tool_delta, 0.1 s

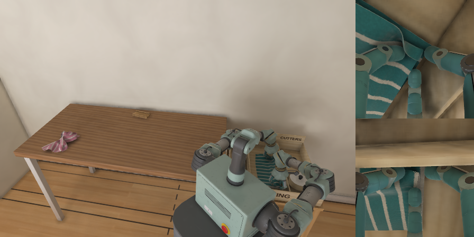R 611 1144 952, 17 98 3, -69 14 -71, 29, tips 0 -23 146, 19 11 147, -19 11 146. L 659 1143 1199, 33 93 13, 57 -31 77, 29, tips 0 22 146, 19 -11 147, -19 -11 147. Base. Camera 1880, -1 55 83, 100 2 0

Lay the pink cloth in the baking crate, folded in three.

R501498482500500500501t500499500i500500500m500500500 L498503482500500500501t500500500i500500500m500500500 B500500500
